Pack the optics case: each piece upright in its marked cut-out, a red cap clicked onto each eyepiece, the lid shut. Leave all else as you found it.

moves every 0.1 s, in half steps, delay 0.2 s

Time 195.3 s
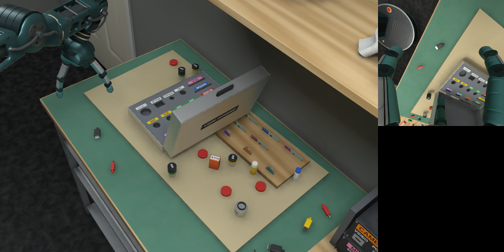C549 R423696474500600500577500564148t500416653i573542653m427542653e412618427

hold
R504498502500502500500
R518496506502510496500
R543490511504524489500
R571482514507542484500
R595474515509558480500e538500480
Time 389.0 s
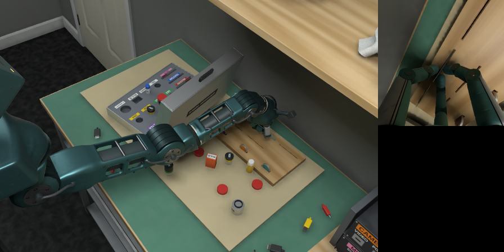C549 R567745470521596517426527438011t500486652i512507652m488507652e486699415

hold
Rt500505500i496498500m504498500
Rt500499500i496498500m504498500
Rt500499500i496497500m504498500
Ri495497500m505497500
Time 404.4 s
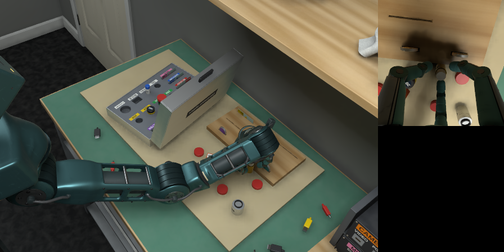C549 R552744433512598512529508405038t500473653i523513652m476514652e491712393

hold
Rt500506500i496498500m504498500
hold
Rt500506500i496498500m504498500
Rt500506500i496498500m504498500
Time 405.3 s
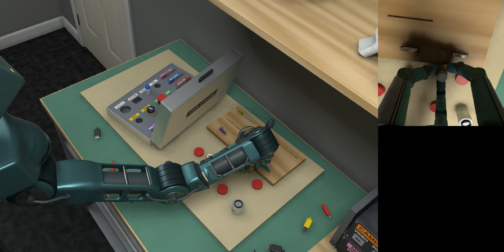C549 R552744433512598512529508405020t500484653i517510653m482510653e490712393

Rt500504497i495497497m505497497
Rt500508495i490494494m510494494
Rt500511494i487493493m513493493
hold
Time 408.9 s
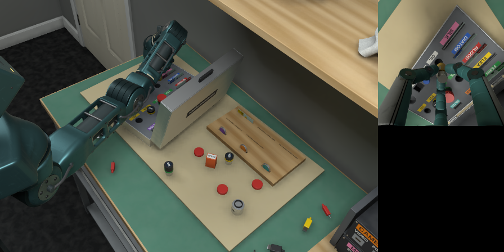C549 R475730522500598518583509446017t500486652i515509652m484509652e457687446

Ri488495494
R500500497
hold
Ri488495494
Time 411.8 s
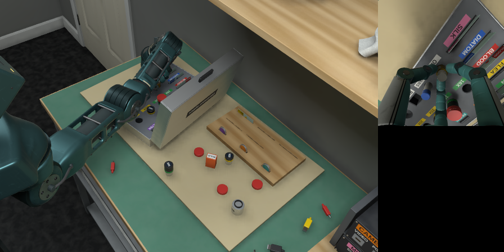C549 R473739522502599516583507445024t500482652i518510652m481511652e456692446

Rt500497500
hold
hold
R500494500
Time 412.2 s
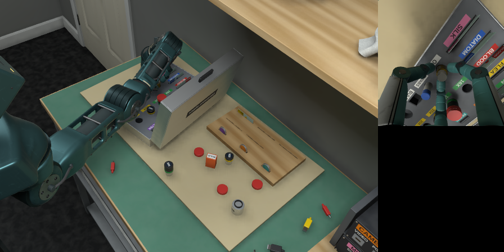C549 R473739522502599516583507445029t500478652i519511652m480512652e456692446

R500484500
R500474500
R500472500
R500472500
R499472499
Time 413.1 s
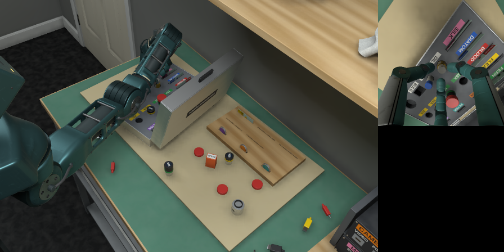C549 R473731522502599516583507445029t500477652i519511652m480512652e456688447

hold
R518480493501502501500t500505500i497498500m504498500
R537458486503506506500
R558434476506510511500t500505500
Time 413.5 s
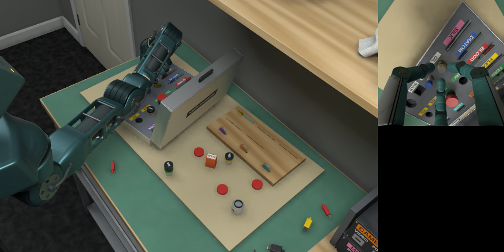C549 R474730522501599516583508445027t500479652i519511652m480511652e457687446

R570422468509512514500i497498500m504498500
R582410460513516515500t500502499i498499499m503498499
R586404456514518517500t500505498i493496497m507496497
R586404450516520515500t500499500i501500500m500500501
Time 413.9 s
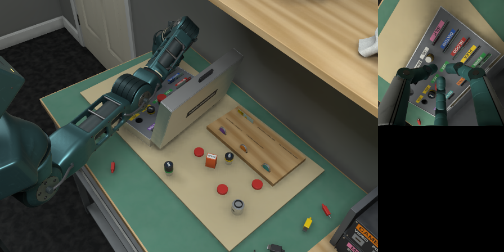C549 R488714516494597522577518439018t500484652i515509652m485509652e467677441

R586404447517522514500t500502499i498499499m503498499
R586412441520526514500t500505498i494497498m506496497
R587414437520528514500t500499500i502501501m499500500
R590428429519528515500t500501500i499499500m502499499
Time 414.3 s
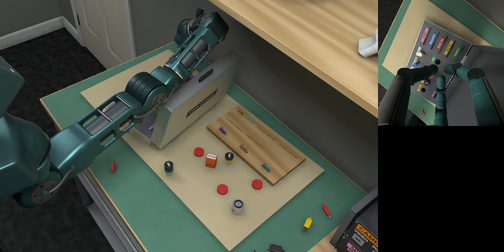C549 R505694506489593535564534431009t500487650i512507650m489506650e478669431

R593438423516530515500t500496502i504502503m495503503
R593468414509532514500
R590498409500532514500
R577544413490528513500
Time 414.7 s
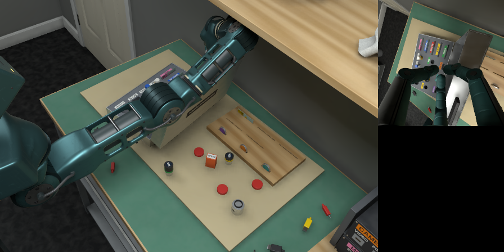C549 R524682490488587548544548424014t500485652i514508652m487507652e488668418

R563578425483524511500
R539610443476520510500
R519624460475514509500
R501634479475510506500
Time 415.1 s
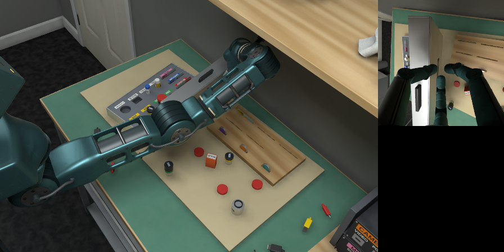C549 R537696474488591541525542413016t500484652i514508653m486508652e493676409

R491632489473508504500
R483624497475506503500
R480612500476504502500
R484590502483504500500
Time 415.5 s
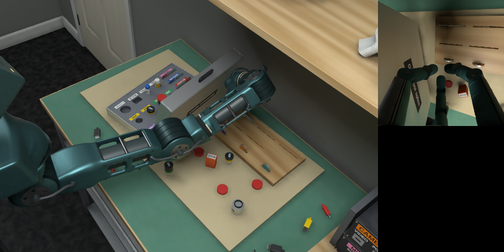C549 R536723471486596524518527405016t500484652i514508653m486508652e491691411

R490566501489502500500
R494534500
R497512500
R500500500
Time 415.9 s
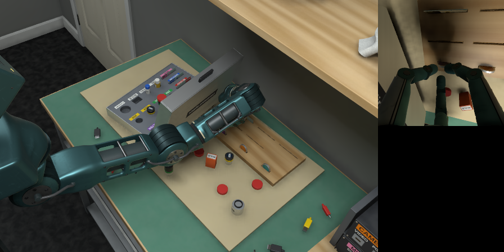C549 R534737470486598516517518403016t500484652i514508653m486508652e488697413

hold
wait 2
R501504501
R501510501
R500518500
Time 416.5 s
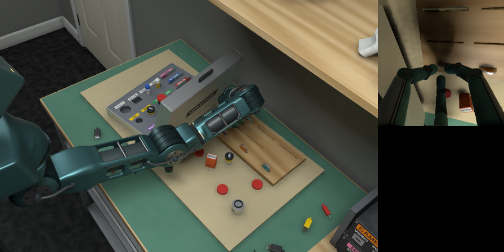C549 R534738471486598516517518403016t500484652i514508653m486508652e488698413

R500522500
R500526500
R500524500
R500520500
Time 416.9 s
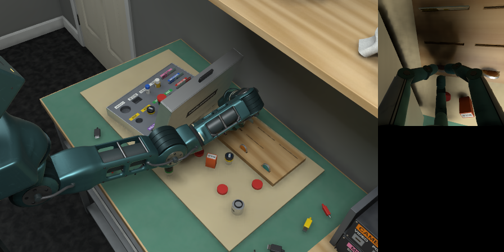C549 R534742471486598516517518403016t500484652i514508653m486508652e488699412

R500512500
R499506499
hold
R500500500
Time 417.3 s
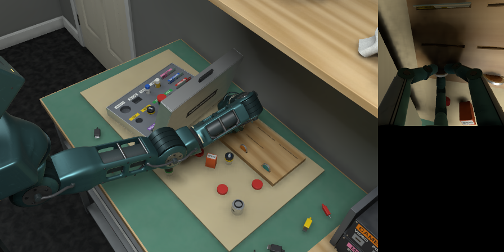C549 R534745471486598516517518403016t500484652i514508653m486508652e487700412

hold
hold
Rt500502500i497499500m502499500
Rt500504500i496497500m504498500
Ri495497500m504497500
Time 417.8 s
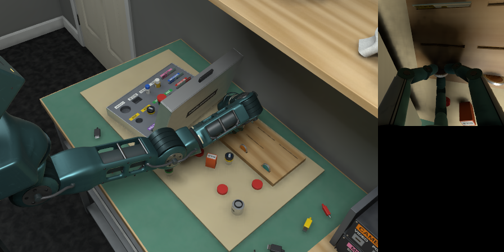C549 R534745471486598516517518403015t500484652i514508653m486508653e487700412

Rt500504501i495497500m505497500
Rt500504501i495497500m500500499
Rt500505500i500500499m500500499
Rt500507499i500500499
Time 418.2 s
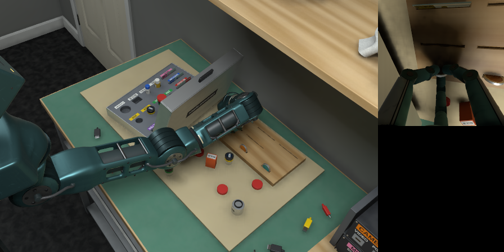C549 R534745471487598516517518403007t500489653i509505654m488507654e487700412

Rt500503498i495497498m506496498
Rt500505496i490494495m511494495
Rt500508495i487492493m515492492
hold
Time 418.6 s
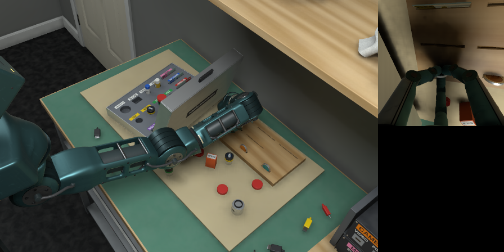C549 R534745471487598516517518403004t500492652i507504652m488507653e487700412

R500498500i489494494
R500494500t500507496m513492493
R500490500
R500486500
R500480500
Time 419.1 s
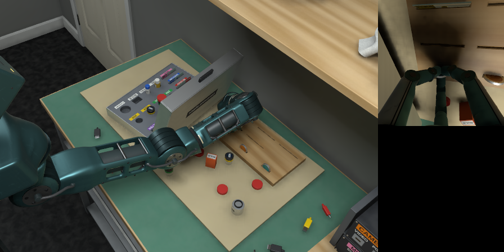C549 R534744471487598516517518403002t500492652i507504652m489507653e488700412

R500474500
R500480500
hold
hold
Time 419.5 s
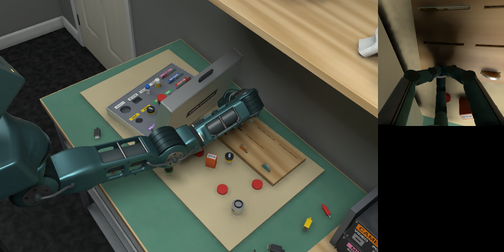C549 R534740471487598516517518403002t500492652i507504652m489507653e488698412

hold
R500496500
R500482500e499486501
R500464500i489494493m513491492e499470501
R500452500m513491492e500460500
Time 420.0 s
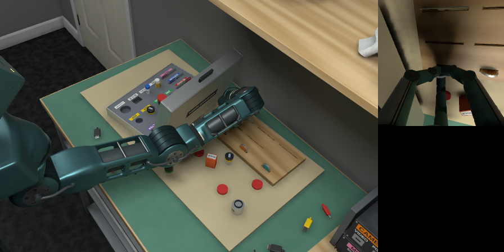C549 R534738471486598516517518403002t500492652i507504652m489507653e488697413

R500458500m513491492e499462501
R500466500t499506497m513491493e497466500
R500466500m513491493e497466500
R500466500t500508496m513493493e497466500
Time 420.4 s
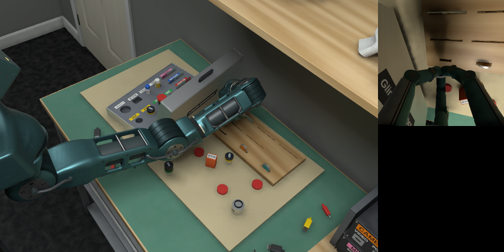C549 R534730471487598516517518403002t500492652i506504652m489507653e488689413

R500474500e497470500
Re497482500
hold
hold
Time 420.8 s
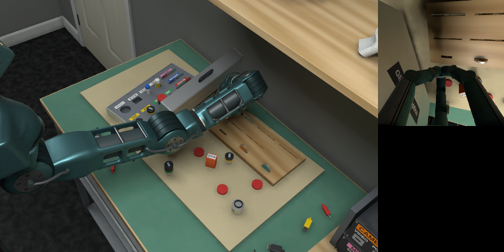C549 R534724471487598516517518403002t500492652i506504652m489507653e488683413

hold
hold
R507484501503492491500
R516466501506482480500
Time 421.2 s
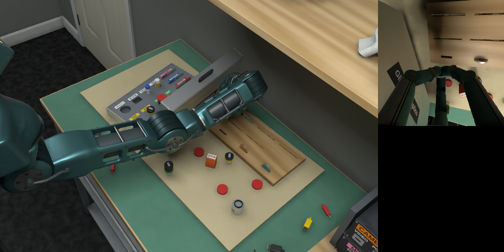C549 R534725471487598516517518403002t500492652i506504652m489507653e488684413

R525446503511470469500
R530438504512464462500
R534428508514458455500
R533424512514454452500
